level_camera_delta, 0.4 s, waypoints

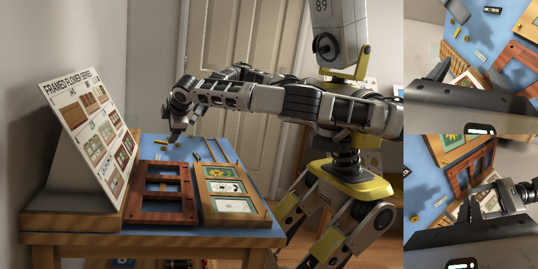R -5 245 984, -36 58 -73, 22 -71 -67, 4. L -75 262 928, -22 71 67, 22 70 -67, 84. Base. Camera 403, 3 28 96, 99 -10 0

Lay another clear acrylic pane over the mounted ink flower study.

R502496506500500500516 L502504496500500500494 B500500500
